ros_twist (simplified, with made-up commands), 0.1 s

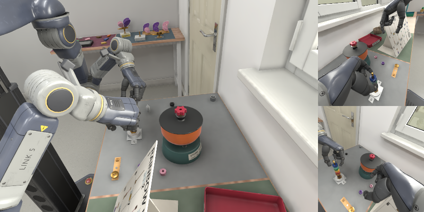R 386 -80 243, -19 32 -93, 86 50 0, 29, tips 15 16 124, 15 77 125, 7 44 74, -10 40 66, -21 39 59. L 334 119 168, -25 -42 -87, -87 50 1, 21, tips 15 -21 124, 15 -71 126, 6 -43 72, -10 -41 63, -22 -40 56. Base. Camera 562 -464 585, -15 80 -58, 99 13 -8

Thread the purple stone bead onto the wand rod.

right_twist: {linear: {x: 0.000, y: 0.000, z: 0.000}, angular: {x: 0.00, y: 0.00, z: 0.00}}
right_gripper: {position: 0.029}
right_thumb: {thumb_x: 0.000, thumb_y: 0.000, thumb_z: 0.000}
right_index: {index_x: 0.000, index_y: 0.000, index_z: 0.000}
right_middle: {middle_x: 0.000, middle_y: 0.000, middle_z: 0.000}
right_ring: {ring_x: 0.000, ring_y: 0.000, ring_z: 0.000}
right_little: {little_x: 0.000, little_y: 0.000, little_z: 0.000}
left_twist: {linear: {x: 0.000, y: 0.000, z: 0.000}, angular: {x: 0.00, y: 0.00, z: 0.00}}
left_gripper: {position: 0.021}
left_thumb: {thumb_x: 0.000, thumb_y: 0.000, thumb_z: 0.000}
left_index: {index_x: 0.000, index_y: 0.000, index_z: 0.000}
left_middle: {middle_x: 0.000, middle_y: 0.000, middle_z: 0.000}
left_ring: {ring_x: 0.000, ring_y: 0.001, ring_z: 0.014}
left_little: {little_x: 0.000, little_y: 0.000, little_z: 0.000}
cmd_vel: {linear: {x: 0.000, y: 0.000}, angular: {z: 0.00}}
